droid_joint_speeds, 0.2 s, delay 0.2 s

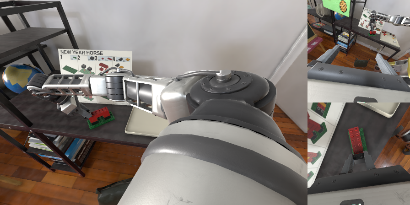R joints 68 20 -67 47 -130 106 141, 548 -281 84, -20 -36 -91, -87 49 0, 31. L joints -29 48 57 107 124 -88 122, 318 401 276, 53 -78 -34, -82 -57 4, 110. Torso joints 394. Base. Head -62 43. Camera 79 -73 523, 35 -65 -68, -88 -48 0

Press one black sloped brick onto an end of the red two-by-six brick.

[-0.01, -0.03, -0.01, -0.06, -0.01, -0.04, -0.02, 1.00, 0.00, 0.01, -0.01, 0.00, 0.00, 0.01, 0.00, 0.00, 0.000, 0.000, 0.000, 0.00, 0.00, 0.00]
